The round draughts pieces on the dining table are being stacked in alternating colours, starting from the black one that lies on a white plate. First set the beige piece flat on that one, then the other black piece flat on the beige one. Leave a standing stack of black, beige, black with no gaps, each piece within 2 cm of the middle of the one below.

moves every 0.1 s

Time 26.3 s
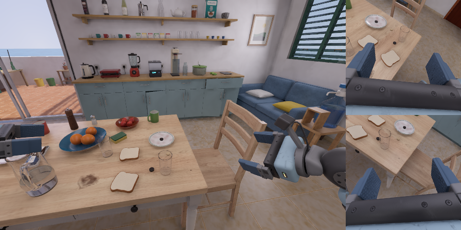C527 R556568330448540575564460566094e625620239 L404559335577529557561492421094e358621242

R500480500e500480500 L500481500e500480499
R499481500e500481499 L500481500e501481499
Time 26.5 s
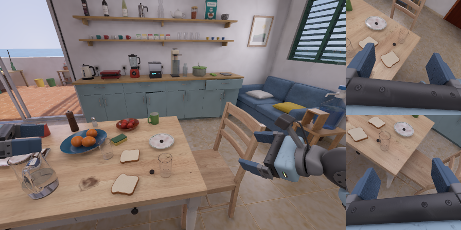C527 R555568330448540575564460566094e625620239 L404560335577529556561492421094e358621242

R500480500e500480500 L500480500e500480500
R500481500e500481499 L500481500e501481499
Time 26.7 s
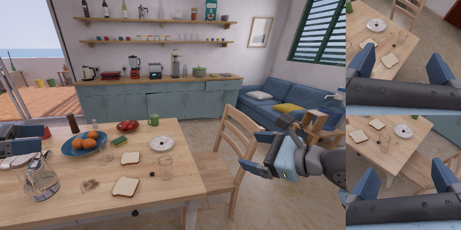C527 R555568330448540575564460566094e625620239 L404560335577529556561492421094e358621242

R500486500e499483496 L500486500e503483496
R500492500e499489495 L500492500e504488496
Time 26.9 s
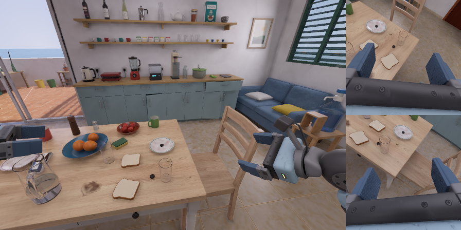C527 R555569330448540575564460566094e625620239 L404561335577529556561492421094e359621242

L500497500
R500500500
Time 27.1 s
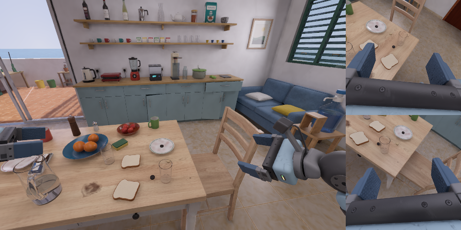C527 R555570330448540575564460566094e624620238 L404562335577529556561492421094e360621241

hold
hold
hold
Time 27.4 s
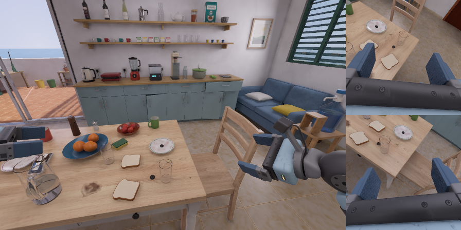C527 R555570330448540575564460566094e624620238 L404561335577529556561492421094e359621241

L503503504500500501460
L507509509499500502460
